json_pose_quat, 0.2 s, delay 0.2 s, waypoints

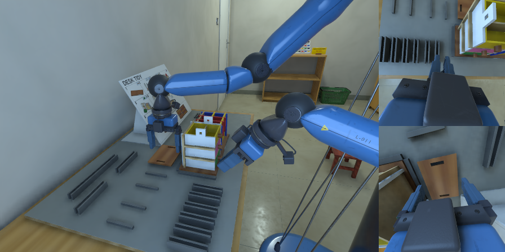R 630 -39 879, 0 0 -100, 100 -10 0, 94. L 406 116 933, 63 -13 -77, -21 -98 0, 12. Base. Camera 383 597 1267, 21 -88 -42, -98 -22 -4
{"right": {"position": [0.630, -0.039, 0.879], "rotation": [0.002, -0.741, -0.671, -0.001], "gripper": 0.094}, "left": {"position": [0.406, 0.116, 0.933], "rotation": [0.036, 0.934, -0.098, 0.341], "gripper": 0.012}, "base": [0.000, 0.000, 0.000]}

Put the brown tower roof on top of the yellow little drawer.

{"right": {"position": [0.629, -0.038, 0.875], "rotation": [0.001, -0.741, -0.671, -0.001]}, "left": {"position": [0.406, 0.115, 0.934]}}
